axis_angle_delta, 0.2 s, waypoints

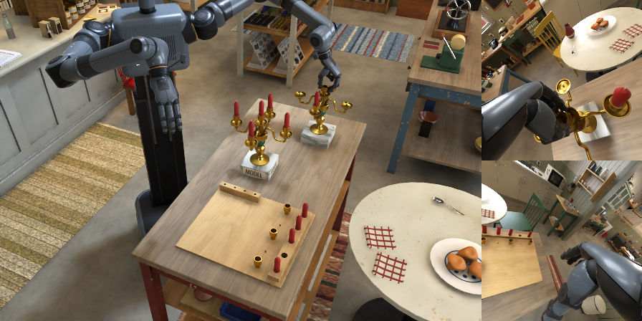R 605 -26 425, 0 0 -100, 100 0 0, 96, tips 17 -13 122, 29 106 123, 6 107 125, -18 107 121. L 341 677 270, -13 -24 -96, -48 -84 27, 21, tips 16 -28 123, 25 -67 125, 6 -64 124, -14 -43 57. Base. Camera 1791 -182 1205, -74 24 -63, 31 95 0

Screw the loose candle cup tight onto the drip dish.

right position: 0.1 0.1 -0.1; thumb: 0.0 0.0 0.0
left position: 0.1 0.0 0.0; rotation: -0.79 -0.31 0.53 0.3; gripper: 0.6; thumb: 0.1 -0.4 0.0; index: 0.0 0.2 0.0; middle: 0.0 0.1 -0.1; ring: 0.0 0.1 0.1
base: 0.0 0.0 0.0
